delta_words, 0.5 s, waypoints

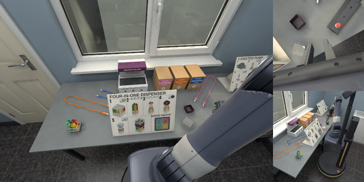R 484 585 350, 5 95 31, 98 0 -18, 28. Base. Head -6 49. Camera 774, 0 75 66, 100 0 0

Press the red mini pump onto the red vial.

R right 77 down 44 cw 9 tipright 1 B500500500 E500500
